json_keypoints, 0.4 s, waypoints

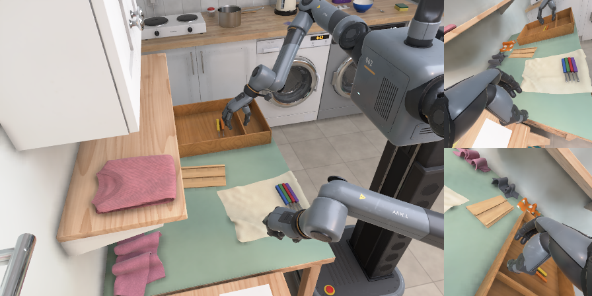R 482 -309 949, 0 0 -100, 100 5 0, 48, tips 17 15 123, 26 79 125, 6 79 125, -15 79 121. L 464 254 981, -14 -11 -98, -67 75 1, 40, tips 17 -19 123, 26 -75 125, 6 -75 125, -13 -40 67. Base. Camera 681 720 1699, -9 -76 -64, -99 16 -5
{"right": {"points": [481.8, -309.4, 1068.9, 448.3, -311.0, 948.8, 516.0, -307.9, 949.0], "thumb": [16.6, 14.5, 123.3], "index": [26.4, 78.6, 124.9], "middle": [5.6, 79.0, 124.6], "ring": [-15.5, 79.1, 121.2]}, "left": {"points": [480.1, 268.0, 1098.7, 443.8, 276.9, 980.8, 483.7, 232.1, 980.4], "thumb": [16.8, -18.5, 123.3], "index": [26.1, -75.2, 124.6], "middle": [5.6, -75.0, 124.5], "ring": [-13.1, -40.5, 66.6]}, "base": [0.0, 0.0, 0.000]}

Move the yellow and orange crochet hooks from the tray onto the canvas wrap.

{"right": {"points": [531.9, -436.5, 1052.2, 498.7, -434.2, 932.1, 566.1, -440.0, 932.4], "thumb": [16.7, 14.3, 123.3], "index": [26.4, 78.8, 124.9], "middle": [5.6, 79.1, 124.5], "ring": [-15.9, 78.4, 121.2]}, "left": {"points": [480.1, 268.2, 1098.7, 443.9, 276.7, 980.7, 483.8, 232.1, 980.4], "thumb": [16.9, -18.4, 123.3], "index": [26.2, -75.3, 124.6], "middle": [5.6, -75.2, 124.5], "ring": [-13.1, -40.6, 66.2]}, "base": [-0.1, 0.0, 0.000]}
